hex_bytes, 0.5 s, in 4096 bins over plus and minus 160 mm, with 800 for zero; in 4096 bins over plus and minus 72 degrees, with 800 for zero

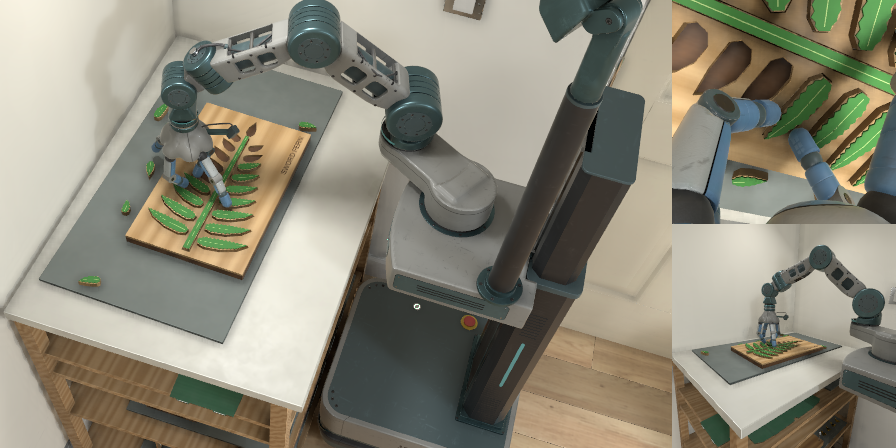R -205 1439 1154, 2 100 -5, -67 -2 -74, 18, tips 0 -17 157, 112 0 147, 0 19 157, -111 0 148. Base. Camera 1491, 6 81 59, 100 -8 0

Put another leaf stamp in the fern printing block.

6786846CD7F87F38EFD718007CE80784C8007CE80081F7FD77D80079E800800800
